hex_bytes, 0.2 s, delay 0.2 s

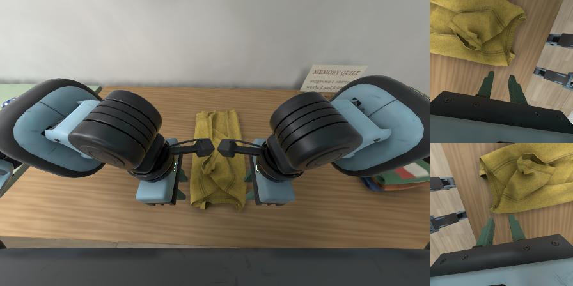R 83 332 127, -13 99 6, 1 -6 100, 31. L -79 330 126, 14 99 5, 0 5 -100, 31. Base. Head 0 52. Camera 1228, 0 79 62, 100 0 0

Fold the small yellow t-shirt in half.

8327BC89E7F87FD837B0682982189E7F8802839B6E800800800800800
